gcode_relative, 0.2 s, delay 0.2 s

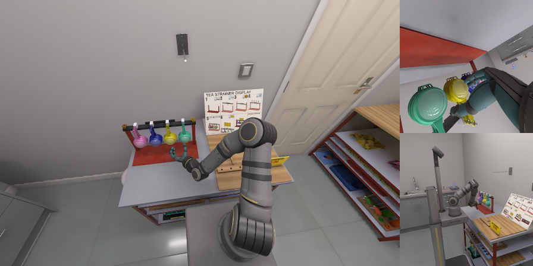R 483 202 953, 100 3 9, 1 89 -45, 59, tips 13 4 105, 18 75 106, 4 75 105. Base. Head -8 47. Camera 18 148 1554, 67 -9 -73, -14 -99 0

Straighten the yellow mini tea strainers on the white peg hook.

G91 G1 X18.3 Y9.4 Z13.4 A5.6 B0.4 C-0.5 S30.8
M100 (thumb) 0.0 4.7 0.0
M100 (index) 0.0 -5.4 0.1
M100 (middle) 0.0 -1.6 0.1
